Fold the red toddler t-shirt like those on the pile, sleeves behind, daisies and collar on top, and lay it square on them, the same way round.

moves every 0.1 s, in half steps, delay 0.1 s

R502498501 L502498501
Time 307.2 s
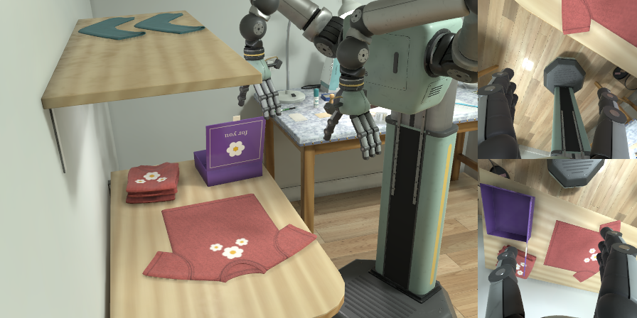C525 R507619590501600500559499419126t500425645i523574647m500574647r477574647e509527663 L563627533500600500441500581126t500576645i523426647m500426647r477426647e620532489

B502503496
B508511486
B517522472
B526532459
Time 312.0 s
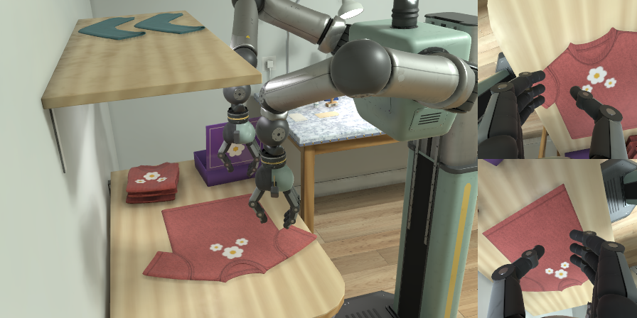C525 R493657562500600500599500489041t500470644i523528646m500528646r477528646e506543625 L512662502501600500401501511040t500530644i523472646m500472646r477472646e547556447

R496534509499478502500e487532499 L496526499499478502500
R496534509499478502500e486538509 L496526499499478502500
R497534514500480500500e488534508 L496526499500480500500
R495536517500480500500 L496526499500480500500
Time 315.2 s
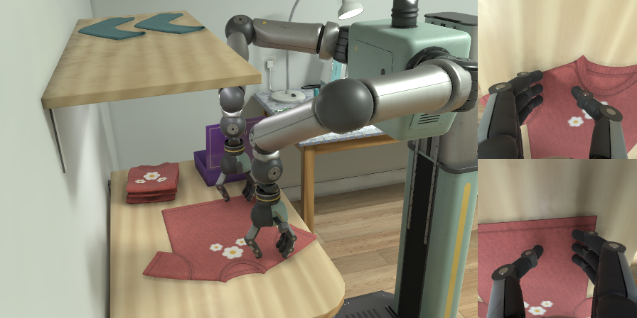C525 R489685573500600500597500526045t500468645i523531647m500531647r477531647e499568633 L508685501500600500404500473044t500532645i523470647m500470647r477470647e541573448

R502508501 L502508501
R502508501e498518506 L502506501
R502506501e498522506 L502506501
R502504501e499518508 L502504501
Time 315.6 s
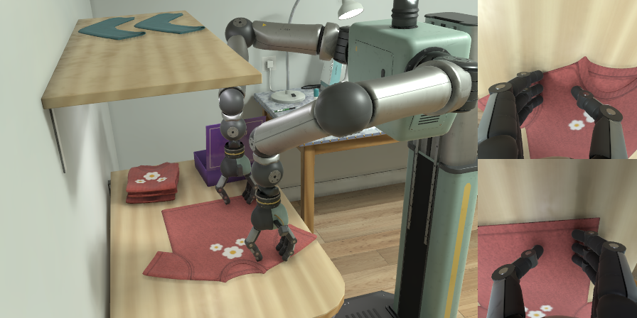C525 R489687574500600500597500526045t500468645i523531647m500531647r477531647e499571633 L508687501500600500404500473044t500531645i523470647m500469647r477469647e541574449

Re499514502 L503504499t500501500
hold
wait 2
R502500501 Lt500502500
R502502501
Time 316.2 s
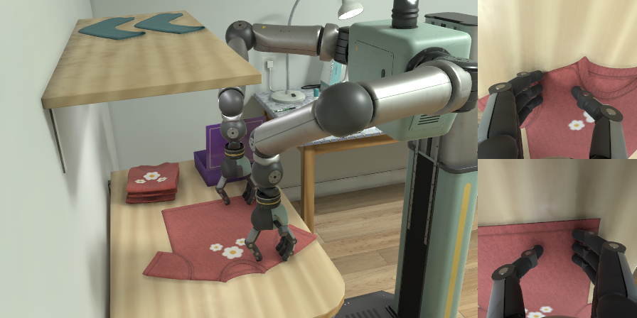C525 R489687574500600500597500526045t500468645i523531647m500531647r477531647e499573634 L508687501500600500404500473044t500531645i523470647m500469646r477469646e541575449

R502504501
R500504500
hold
Lr500500501
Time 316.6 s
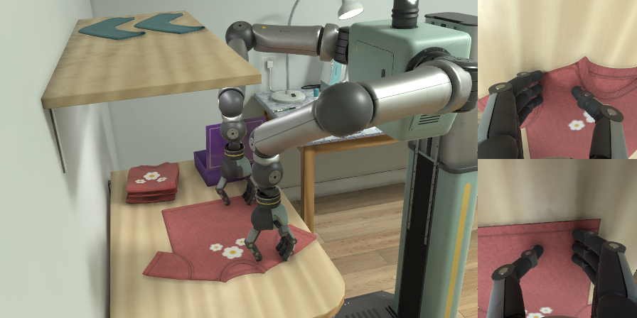C525 R489688574500600500597500526045t500468645i523531647m500531647r477531647e499573634 L508687501500600501404500473045t500532645i523470647m500470646r477470646e541575449

hold
R502502501 Lt500502501
Rt500502500i500498500m500498500r500498500 Lt500500501i500502500m500501500r500502500
Rt500505500i500495500m500495500r500495500 Lt500496500i500505500m500505500r500505500
Lt500495500
Rt500505500i500495500m500495500r500495500 Lt500495500i500505500r500505500
Rt500505500i500495500m500495500r500495500 Lt500495500i500505500m500504500r500505500
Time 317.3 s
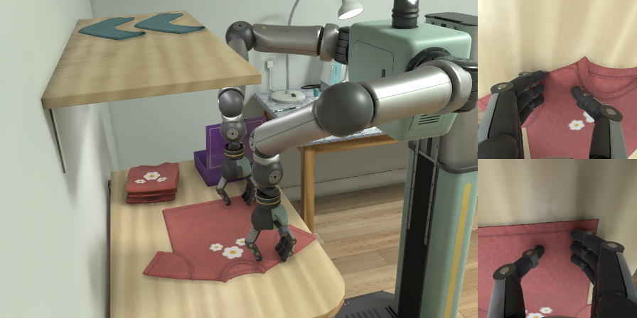C525 R489688574501600500596499526039t500471645i523528647m500528647r477528647e499574634 L508687501500600501404500473040t500531645i523473647m500473646r477472647e541575449

Rt500505500i500495500m500495500r500495500 Lt500495500i500505500m500504500r500505500
Rt500505500i500495500m500495500r500495500 L503504499498500499500t500495500i500505500m500504500r500505500
Rt500505500i500495500m500495500r500495500 Lt500495500i500505500m500504500r500505500
Rt500505500i500495500m500495500r500495500 Lt500495500i500505500m500504500r500505500
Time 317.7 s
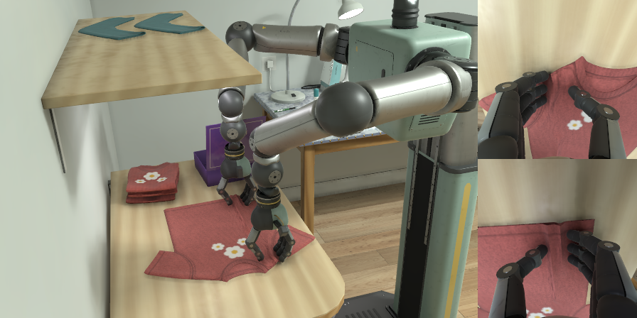C525 R489688574500600500596500526029t500476645i523523647m500523647r477523647e499574634 L508687501500600500404500473032t500526645i523478646m500477646r477477646e541575449

Rt500505500i500495500m500495500r500495500 Lt500495500i500505500m500504500
Rt500505500i500495500m500495500r500495500 Lt500495500i500505500m500504500r500504500
Rt500505500i500495500m500495500r500495500 Lt500495500i500505500m500504500r500504500
Rt500505500i500495500m500495500r500495500 Lt500495500i500505500m500504500r500504500
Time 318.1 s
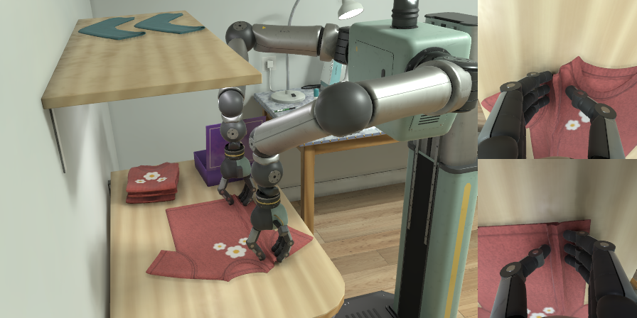C525 R489688574500600500596500526019t500481645i523517647m500517647r477518646e499574634 L508687501500600500404500473023t500522645i523484647m500481646r477481646e541575449

Rt500505500i500495500m500495500r500495500 Lt500495500i500505500m500504500r500504500
Rt500505500i500495500m500495500r500495500 Lt500495500i500505500m500504500r500504500
Rt500505500i500495500m500495500r500495500 Lt500495500i500505500m500504500r500504500
Rt500505500i500495500m500495500r500495500 Lt500495500i500505500m500504500r500504500
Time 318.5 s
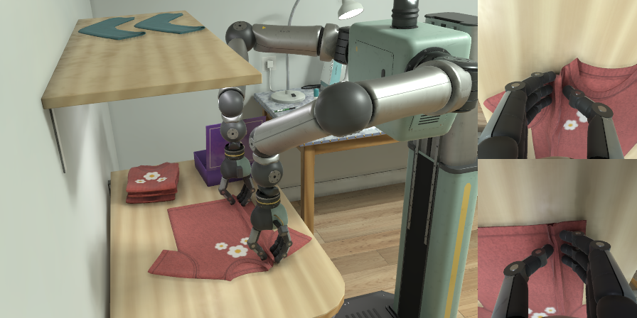C525 R489688574500600500597500526009t500485645i523512647m500512647r477512646e499574634 L508687501500600500404500473014t500517645i523489647m500485646r477486646e541575449

Rt500505500i500495500m500495500r500495500 Lt500495500i500505500m500504501r500504501
Rt500505500i500495500m500495500r500495500 Li500505500m500504501r500504501
Rt500506500i500494500m500494500r500495500 Lt500495500i500506499m500504500r500504500
Rt500501499i500494500m500493499r500495500 Lt500495500i500506500m500505500r500505500
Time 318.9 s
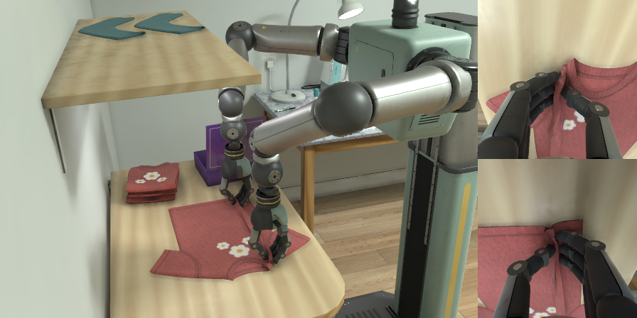C525 R489688574500600500597500526003t500489646i523507647m500509647r477507647e499573634 L508687501500600500404500473005t500513645i523494647m500489647r477490647e541575449

Ri500494500m500498499r500494500 Lt500495500m500506500r500505500
Rt500508497i500497499m500494498r500497499 Lt500499500r500505500
Rt500517493i500494497m500491496r500494497 Lt500500499m500502499r500506500
Rt500524488i500491494m500486494r500491494 Lr500506500
